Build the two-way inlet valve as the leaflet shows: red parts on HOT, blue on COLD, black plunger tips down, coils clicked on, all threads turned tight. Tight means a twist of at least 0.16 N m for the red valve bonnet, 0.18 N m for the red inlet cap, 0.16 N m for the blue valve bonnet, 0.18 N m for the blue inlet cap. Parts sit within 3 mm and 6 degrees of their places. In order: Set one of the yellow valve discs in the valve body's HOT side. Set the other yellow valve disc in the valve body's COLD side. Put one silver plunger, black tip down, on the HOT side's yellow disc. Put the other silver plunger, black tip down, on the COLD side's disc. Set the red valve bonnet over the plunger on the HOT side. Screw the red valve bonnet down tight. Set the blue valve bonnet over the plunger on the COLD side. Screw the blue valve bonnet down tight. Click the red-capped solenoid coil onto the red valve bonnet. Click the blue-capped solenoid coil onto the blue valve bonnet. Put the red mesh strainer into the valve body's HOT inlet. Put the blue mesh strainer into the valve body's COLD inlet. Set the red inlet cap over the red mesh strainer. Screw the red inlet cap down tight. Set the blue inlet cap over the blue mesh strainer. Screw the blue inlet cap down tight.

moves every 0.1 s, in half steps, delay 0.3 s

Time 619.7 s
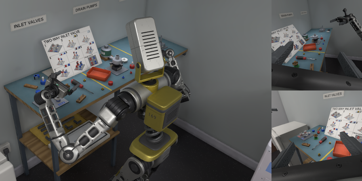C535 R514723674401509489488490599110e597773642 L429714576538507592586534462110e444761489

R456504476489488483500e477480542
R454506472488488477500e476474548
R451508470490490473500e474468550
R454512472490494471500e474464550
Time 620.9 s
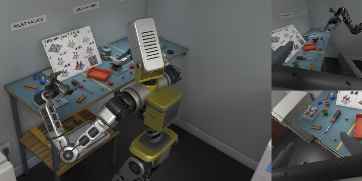C535 R489731660421557476486521597110e583753669 L429714576538507592586534462110e444761489

R518530543503542468500e505442518
R524526548504544472500e513444513
R530522552504546476500e515446509
R537518555506548479500e516450505
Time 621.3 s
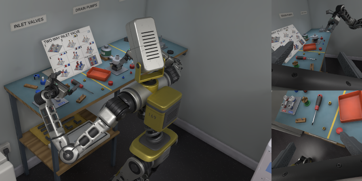C535 R490739667439579498521519596110e583737676 L429714576538507592586534462110e444761489

R541514555507548483500e522456502
R542512553505546488500e522462498
R542508551505542490500e520468496
R540506545505538492500e520474496
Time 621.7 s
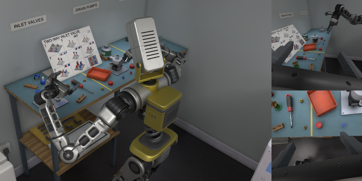C535 R498743679455587520555509583110e587726678 L429714576538507592586534462110e444761489

R537506537505534494500e514480495
R533504531504530496500e516484497
R528502524504524498500e514484495
R522502518502518498500e508492497
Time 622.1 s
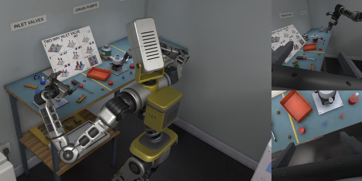C535 R506744689469589534577503563110e591721677 L429714576538507592586533462110e444761489

R513500511502510498500
R506500505
R502500502
R500500500500500500500
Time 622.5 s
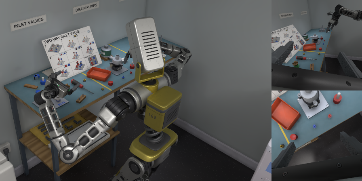C535 R511745693475588540585501552110e593718676 L429714576538507592586534462110e444761489

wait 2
B500500502
B502500506
B504500513
B505500520
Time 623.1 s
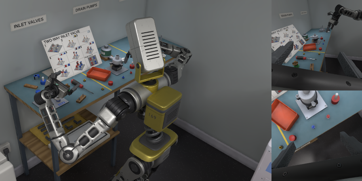C535 R511745693476588540586500552110e593718676 L429714576538507592586534462110e444761489

B507500527
L500500498 B509500533
R498502500 B510501539
B512501546
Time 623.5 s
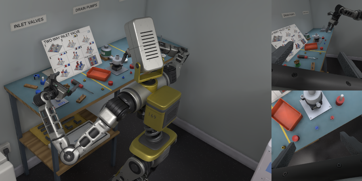C535 R504745693474588539583500555110e585718680 L427714572534507594588534466110e447761485

R498500498 L500500498 B513501552
B515500557
B516501562
B517501566
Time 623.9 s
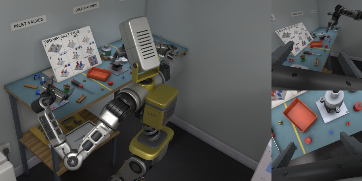C535 R483745690469588536576500565110e563718688 L422714560522507597591534477110e453761476

B518501570
B519501574
L500500500 B520502578
B521502581
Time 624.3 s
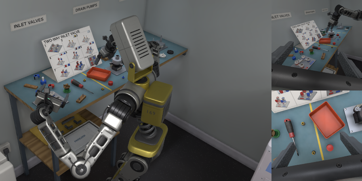C535 R453745681463588529562500579110e531718695 L417714542503507600594534495110e464761465

R498498498 B521501582
B522501584
R500500500 B522502585
B522502585
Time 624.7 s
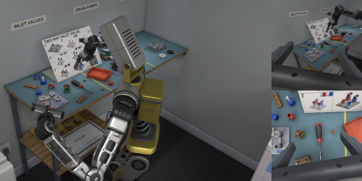C535 R418745662457588520542500591110e490718693 L417714518480507598593534517110e481761454

B522502585
L502500500 B522502584
B521502583
B521501581
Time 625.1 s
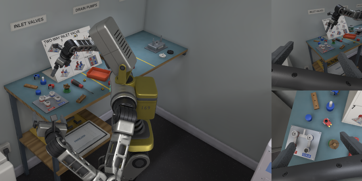C535 R388745633454588508517500598110e449718681 L422714493456507589585533540110e500761448

B520501579
B520501576
B519502573
L500500500 B518501569
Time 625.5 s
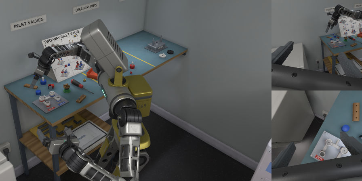C535 R368745602453588498496500600110e421718666 L432714474437507578575534558110e516761447

B516501564
R500500502 B515501559
B514501554
L500500500 B513501549
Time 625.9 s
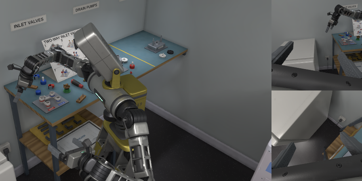C535 R354745564455588487471500596110e388718636 L448714455420507560558533574110e537761450

R500500502 B511500543
B509500537
L498500502 B508500530
R500500502 B506500523
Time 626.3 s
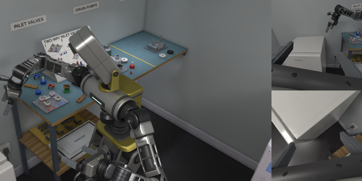C535 R350745538458588480457500590110e373718616 L460714445412507547546533582110e549761454

B504500517
R500500504 L498498502 B502500510
hold
B496500500
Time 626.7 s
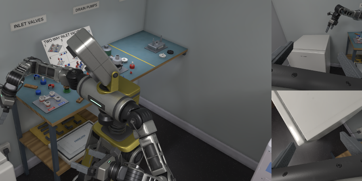C535 R350745525459588476450500586110e368718607 L466714441408507540539533586110e553761456

L500500500 B490500500
B483500500
B477500500
B470500500
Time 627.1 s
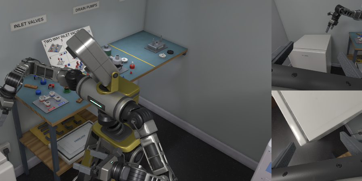C535 R351745524460588476448500586110e368718606 L468714441408507538538533586110e555761458

B464500500
B459500500
B454500499
B449500499
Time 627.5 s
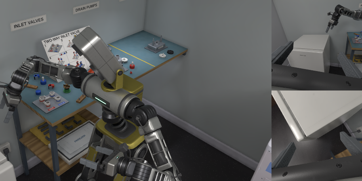C535 R357745532460588476448500586110e376718616 L475714450408507538538533586110e563761467

B444500500
B440500500
B436500500
B434500499
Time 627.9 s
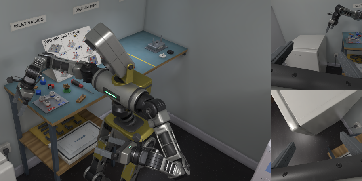C535 R370745549460588476448500586110e389718633 L488714466408507538538533586110e577761484

B431500499
B429500500
B427500500
B426500500
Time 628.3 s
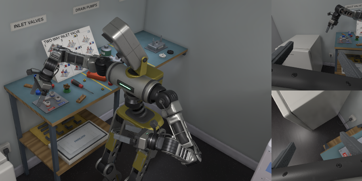C535 R388745570460588476448500586110e407718655 L505714488408507538538534586110e594761506

B426500499
B427500499
B428500499
B429500500
